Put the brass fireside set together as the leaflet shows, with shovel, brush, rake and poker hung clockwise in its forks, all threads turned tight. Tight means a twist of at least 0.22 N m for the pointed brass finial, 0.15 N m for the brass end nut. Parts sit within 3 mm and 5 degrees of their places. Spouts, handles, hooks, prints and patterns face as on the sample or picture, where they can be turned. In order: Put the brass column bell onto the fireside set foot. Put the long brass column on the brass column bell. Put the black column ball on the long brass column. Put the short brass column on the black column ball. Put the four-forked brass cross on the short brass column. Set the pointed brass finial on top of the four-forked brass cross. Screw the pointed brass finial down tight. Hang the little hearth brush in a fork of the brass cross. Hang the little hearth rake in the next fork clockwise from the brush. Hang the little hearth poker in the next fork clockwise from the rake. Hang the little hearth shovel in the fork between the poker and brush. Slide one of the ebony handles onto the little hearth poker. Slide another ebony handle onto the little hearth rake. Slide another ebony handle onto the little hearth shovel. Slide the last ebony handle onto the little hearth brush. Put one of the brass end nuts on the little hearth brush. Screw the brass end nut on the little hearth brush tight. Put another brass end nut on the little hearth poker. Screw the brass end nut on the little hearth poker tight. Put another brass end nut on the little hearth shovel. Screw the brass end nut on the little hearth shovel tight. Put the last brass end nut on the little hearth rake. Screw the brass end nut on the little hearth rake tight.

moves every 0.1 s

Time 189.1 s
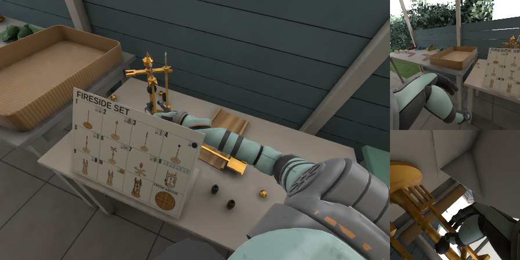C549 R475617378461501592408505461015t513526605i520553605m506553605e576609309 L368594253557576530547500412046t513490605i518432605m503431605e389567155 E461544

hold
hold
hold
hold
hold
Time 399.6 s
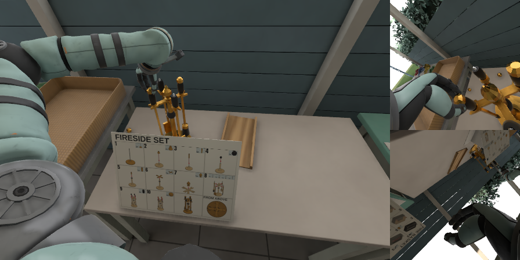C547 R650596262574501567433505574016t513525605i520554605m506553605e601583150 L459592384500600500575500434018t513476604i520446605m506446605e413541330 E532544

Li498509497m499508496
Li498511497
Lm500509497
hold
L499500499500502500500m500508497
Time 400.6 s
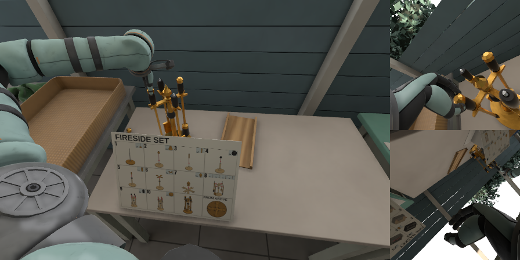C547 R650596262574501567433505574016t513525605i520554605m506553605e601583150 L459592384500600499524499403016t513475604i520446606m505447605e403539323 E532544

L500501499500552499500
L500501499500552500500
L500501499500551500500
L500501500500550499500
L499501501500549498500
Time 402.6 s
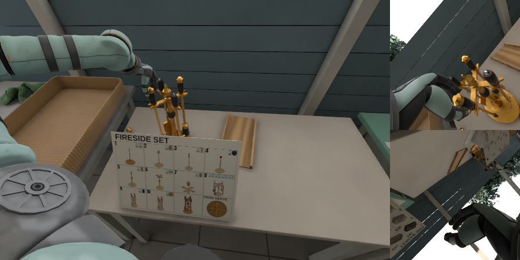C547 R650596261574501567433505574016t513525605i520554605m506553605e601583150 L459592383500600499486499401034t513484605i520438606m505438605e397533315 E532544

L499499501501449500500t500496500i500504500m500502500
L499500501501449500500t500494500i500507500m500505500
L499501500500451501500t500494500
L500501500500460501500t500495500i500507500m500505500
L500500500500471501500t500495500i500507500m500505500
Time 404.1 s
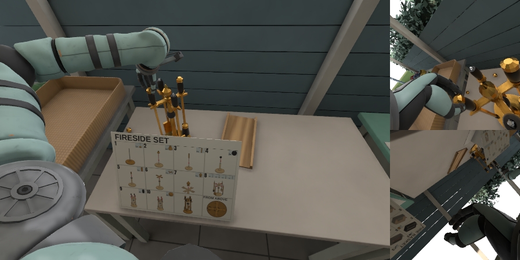C547 R650596261574502567433505574016t513525605i520554605m506553605e601583150 L459592384500600500568500427016t512475604i521448605m505445605e411541328 E532544

L500501499499532500500e481491484
L499501499500543500500t502485495i498509497m500507497
L499501499500549499500t501483494i498511496m500508497
L499501499500550499500t501481493i498512496
L500501499500550499500
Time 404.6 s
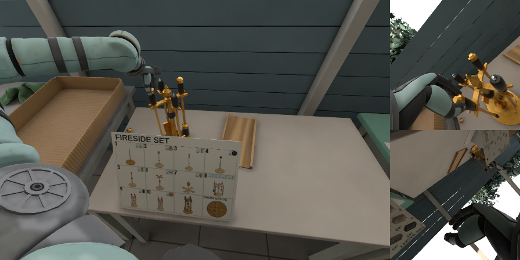C547 R650596262574501567433505574016t513525605i520554605m506553605e601584151 L459592384499600499487499401016t514475604i520448605m506446604e399535317 E532544

L500501499499550499500
L499501500500549499500m499508497
L499500501500548499500
L499500501500548499500
L500501501500549499500t500483495i498510497
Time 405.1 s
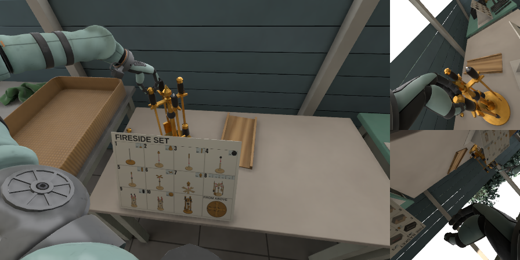C547 R650596262574501567433505574016t513525605i520554605m506553605e601583151 L459592384499600499414499450016t514475604i520448605m505446604e397535315 E532544

L500500500500543499500t500492498i499505499m500503499
L500500500500533499500t499500500i500499500m500499500
L500501500500520500500t500501500m500499500
Lt499501500i500499500m500498500
L500501499499494500500t499502500i500498500m500497500
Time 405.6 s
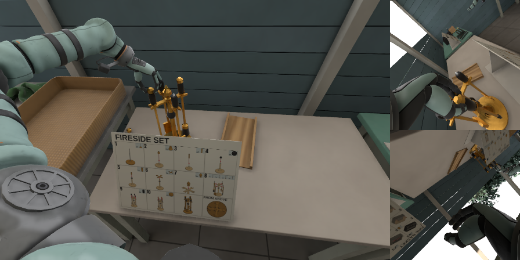C547 R650596262574502567433505574016t513525605i520554605m506553605e601583150 L459592384500600500401500489020t514478604i520446606m505444605e401542321 E532544

L500501499500482500500t499503500i500496500m500496500
L499501498500469501500t499507499i500491499m500494500
L499501498500457501500t499505500i500493500
L499500498500452500500
L500500498500452500500i500499500
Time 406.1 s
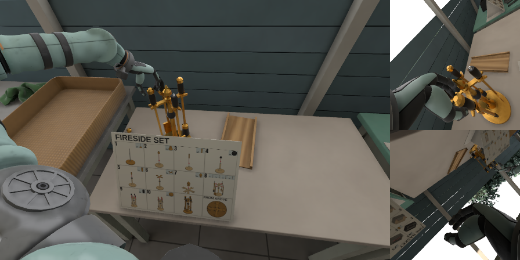C547 R650596262574501567433505574016t513525605i520554605m506553605e601584151 L459592384499600499432498426034t513484604i520437606m505438605e397534314 E532544

L500501499500451500500
L500501501501449500500m501500501
L500500501502449500500
L499500501501449500500t500499500i500501500
L499500500500449501500t500495500i500505500m500505500e522515526
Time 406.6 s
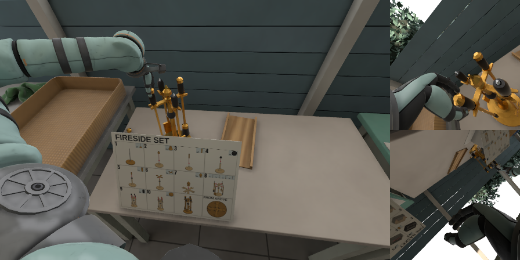C547 R650596262574501567433505574016t513525605i520554605m506553605e601583150 L459592384501600499520499402033t513484604i520438605m506438606e400537319 E532544

L499501500500449501500m500506500
L500500500501456502500t500495500i500505500m500506500
L500500500500466502500t500496500i500505500m500506500
L500501500500479501500t500496500i500505500m500506500
L499501499500491501500t500496500i500505500m500504500
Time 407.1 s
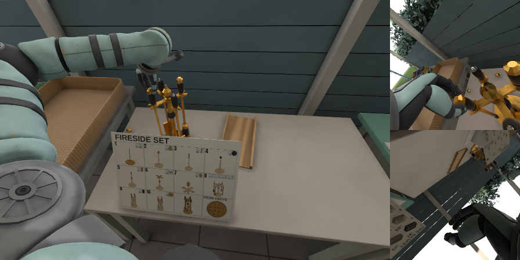C547 R650596262574502567433505574016t513525605i520554605m506553605e601583150 L459592384500600500573500431020t513478605i520445606m506445606e412541329 E532544

Lt500501500i500506500m500500499
Lt500494498i499503499m500504498
Lt501486496i499505498m499508497
Lt501484495i499505497m499508497
L500501499500507500500t501485496i499507498m499508497
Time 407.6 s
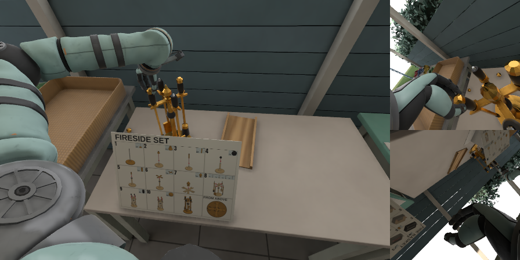C547 R650596262574502567433505574016t513525605i520554605m506553605e601583150 L459592384500600500574500433017t513477604i520447605m505447605e412541330 E532544

L499501499500517499500m500508497
L499501499499530499500
L499502499499542499500t500485496
L499502499500549499500t500483495i498508497m500509496
L500501499500551500500t501481494i498509497m499510496
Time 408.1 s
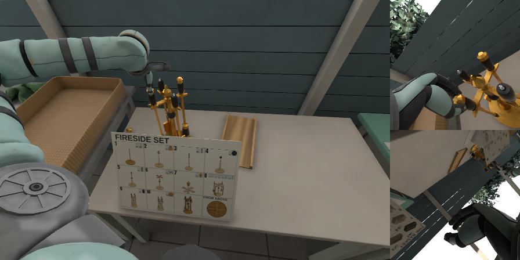C547 R650596262574501567433505574016t513525605i520554605m506553605e601583150 L459592384500600499522499402017t514476604i520447605m505447605e402538321 E532544

L500501499500551500500i498510497m499511496
L500502499500551499500
L500502500500550498500
L499501500500549499500
L499501501500549499500t500480493
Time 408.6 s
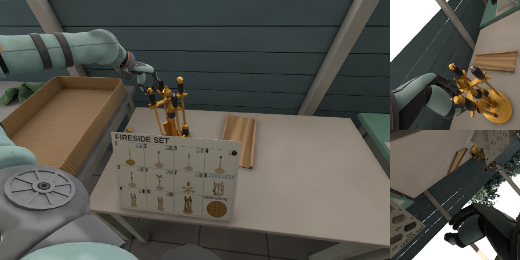C547 R650596262574501567433505574016t513525605i520554605m506553605e601583150 L459592384499600499427498432016t514476604i520447605m504447605e396533314 E532544

L500501501500550499500
L500501500500545499500t500490497i499505498m500505498e511516517
L500501500500535499500t500499500i500499500m500500499
L500501500500523499500t500501500m500499500
L500501500500510500500t500501500i500498500m500498500
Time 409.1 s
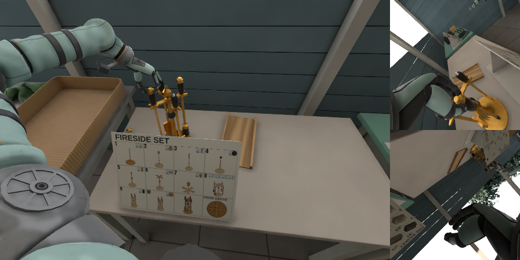C547 R650596262574502567433505574016t513525605i520554605m506553605e601583150 L459592384500600500401500488019t514478605i520446606m504446605e401541321 E532544

L500501500500497500500t499502500i500498500m500498500
L500501499500484500500t499502500i500497500m500497500
L499501499500470501500t499507500i500492500m500492500
L499501498500458501500t499506500
L499501498500452500500t499503500m501495500
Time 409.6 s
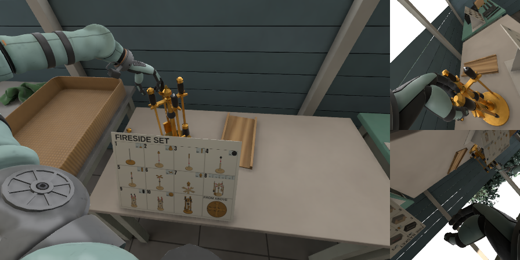C547 R650596262574501567433505574016t513525605i520554605m506553605e601583150 L459592384499600499419499442034t513485605i520438606m505438605e398535316 E532544

L500500498500451500500i500499500
L500501499500450500500
L500501500500449500500
L500500501501448500500
L499499501501448501500
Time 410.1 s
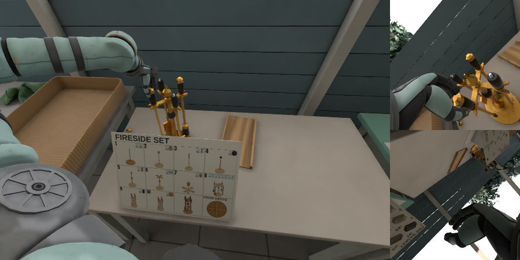C547 R650596262574501567433505574016t513525605i520554605m506553605e601583150 L459592383501600499500499400034t513484605i520438606m505437605e398534316 E532544

L499500501501448501500t500494500i500506500m500505500
L499501500500448501500
L499501500500453501500t500494500i500506500m500506500e530509526
L500500500500463502500t500495500i500506500m500506500
L500500499500476502500t500495500i500506500m500506500
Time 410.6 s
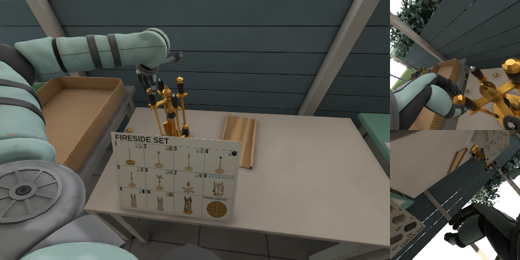C547 R650597262574502567433505574016t513525605i520554605m506553605e601583150 L459592384501600500573499432020t513478605i520445606m505445606e411541329 E532544

L499501499500489501500t500495500i500502500m500506500
Lt501494498i499504498m500503498
Lt502486495i499507497m500505496
Lt502482494i499510497m499507496
hold
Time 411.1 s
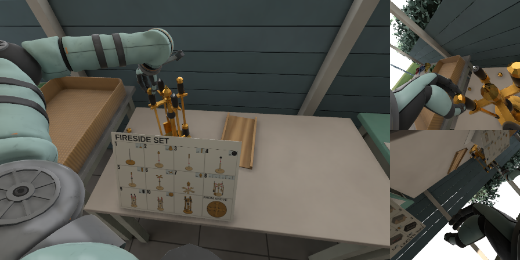C547 R650596262574502567433505574016t513525605i520554605m506553605e601583150 L459592384500600500577500436017t512476604i521446605m505447605e413541330 E532544

Li498510497
hold
Lt502483494m500507497
L500500499500507500500
L500500499500518500500t503482494i498511497m500508497
L499500499500532500500
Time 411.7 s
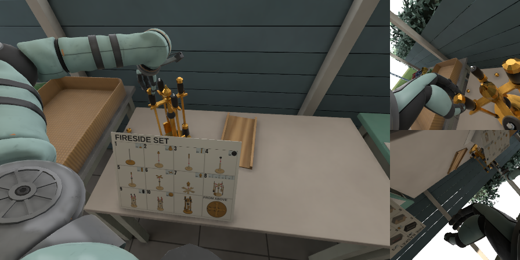C547 R650597262574502567433505574016t513525605i520554605m506553605e601583150 L459592384500600500571500430016t512475604i520446605m505447605e411541328 E532544

L499500499499544500500t502482494i498512496
L499500499499550499500t502481493
L500500499500552499500
L500500499500552499500
L500501499500552499500
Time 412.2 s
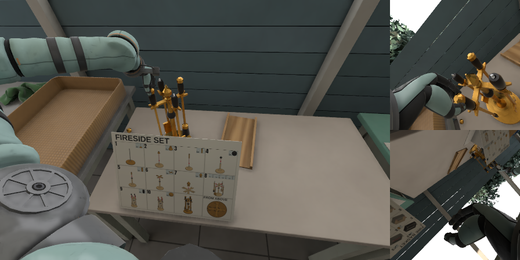C547 R650596262574501567433505574016t513525605i520554605m506553605e601584150 L459592384499600499484498401016t513475604i520446606m505447605e398534316 E532544

L500500499500551499500
L500500500500550499500
L500500501500549499500
L500500501500550499500t500482494
L500500500500545499500t500491498i499506499m500503499
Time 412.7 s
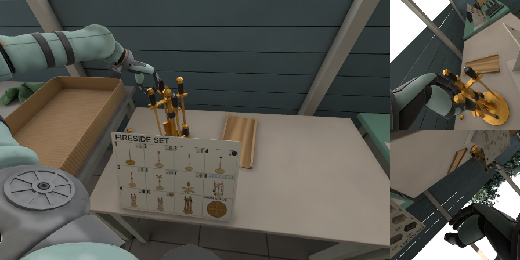C547 R650596262574501567433505574016t513525605i520554605m506553605e601583150 L459592384499600499410499455016t513475604i520446606m505447605e398537317 E532544

L501500499500535499500t500501500i500499500m500500499
L501500499500522499500m500499500
L500500499500509500500t500501500i500498500m500498500
L500500499500495501500t500501500i500498500m500498500
L500501499500483501500t500502500i500497500m500497500
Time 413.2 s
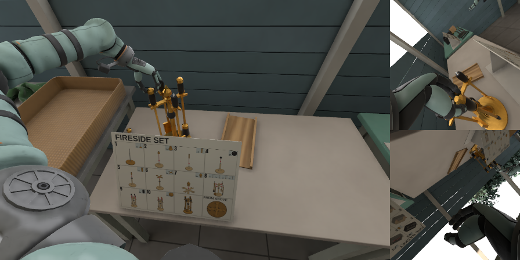C547 R650596262574502567433505574016t513525605i520554605m506553605e601583150 L459592384500600499401500486022t514478605i520444606m505445605e401542321 E532544

L499501498500470500500t500507499i500493499m500493500
L499501498500458500500t499506500
L499500499501453500500t499504500i500496500
L500500498500453500500
L501501498500452500500m501499500
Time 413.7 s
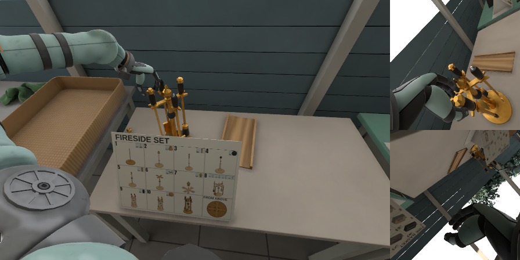C547 R650596262574501567433505574016t513525605i520554605m506553605e601584151 L459592384499600499431499428034t513484604i520437605m505438605e396533314 E532544

L500501500501451501500t500499500
L499500501501449500500
L499500501501449500500e515512520
L499500501501449501500t500495500i500506500m500504501
L499500501500449501500
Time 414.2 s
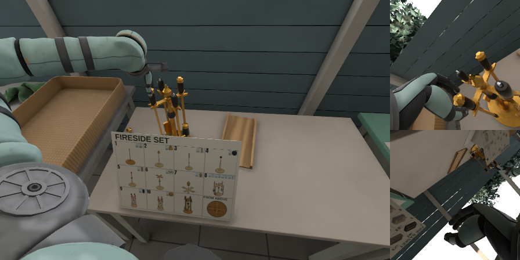C547 R650596262574502567433505574016t513525605i520554605m506553605e601583150 L459592383501600499517499401034t513484604i520437606m506438605e402537321 E532544

L499500500500455501500t500495500i500506500m500505500
L500501499500466502500t500496500i500506500m500506500
L500501499500478502500t500496500i500506500m500506500
Lt500496500i500501500m500503500
Lt500497499i500503499m500502499
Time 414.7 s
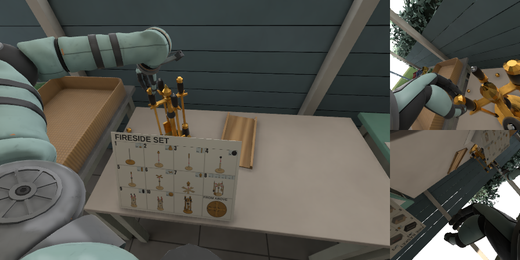C547 R650596261574502567433505574016t513525605i520554605m506553605e601583150 L459592383500600500572500431020t513478605i520446606m506445606e412541329 E532544

L499501499t501489497i499506498m499505497
Lt502482494i498510497m499509496
Lt502481494i498511497m499510496
Lt502481493m500510496
Lt502481494
